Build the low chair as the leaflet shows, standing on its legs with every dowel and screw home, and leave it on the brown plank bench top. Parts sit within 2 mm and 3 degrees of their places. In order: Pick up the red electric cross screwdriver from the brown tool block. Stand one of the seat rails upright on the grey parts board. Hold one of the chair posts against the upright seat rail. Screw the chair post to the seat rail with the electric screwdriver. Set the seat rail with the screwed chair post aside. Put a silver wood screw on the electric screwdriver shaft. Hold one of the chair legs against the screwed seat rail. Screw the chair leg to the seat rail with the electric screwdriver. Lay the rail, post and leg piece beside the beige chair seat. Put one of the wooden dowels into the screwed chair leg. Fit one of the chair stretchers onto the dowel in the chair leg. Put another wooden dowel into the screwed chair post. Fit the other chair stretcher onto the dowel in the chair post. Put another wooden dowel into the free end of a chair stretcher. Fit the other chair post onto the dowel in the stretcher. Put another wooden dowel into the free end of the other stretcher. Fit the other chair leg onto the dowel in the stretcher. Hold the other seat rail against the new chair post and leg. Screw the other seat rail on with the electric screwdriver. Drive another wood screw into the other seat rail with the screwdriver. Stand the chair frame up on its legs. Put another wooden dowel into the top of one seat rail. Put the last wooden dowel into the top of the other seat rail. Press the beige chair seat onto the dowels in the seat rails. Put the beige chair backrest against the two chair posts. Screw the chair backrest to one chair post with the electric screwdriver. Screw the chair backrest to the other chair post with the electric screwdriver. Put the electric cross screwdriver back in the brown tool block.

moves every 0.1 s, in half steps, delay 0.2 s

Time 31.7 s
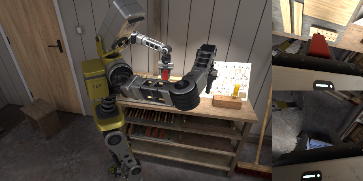C532 R574623431500600500595500533070e537581370 L549662550500600499597500476042e489592588

hold
hold
hold
hold
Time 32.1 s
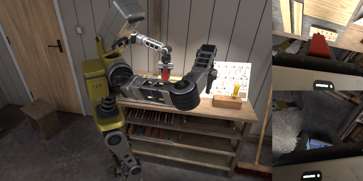C532 R574623431500600500595500532070e537581370 L549662550500600499597499476042e489592588

L497510500
L497498500
L499490502
L500482500
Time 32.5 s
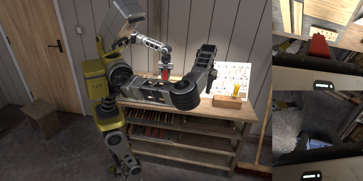C532 R574623431500600500595500532070e537581370 L548662550500600498597500475042e489592588

L500470500
L500460500
L500450500
L498444499
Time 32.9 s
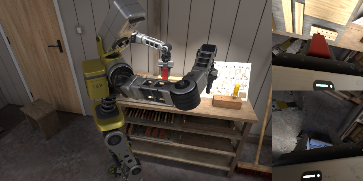C532 R574623431500600500595500533070e537581370 L548656550500600498597500475042e488590589

L500450497
L501462498
L500478500
Le498490499
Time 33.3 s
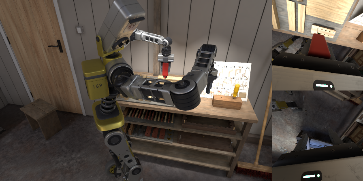C532 R574623431500600500595500533070e537581370 L548646550500600498597500475042e487586588

hold
hold
hold
B499500505
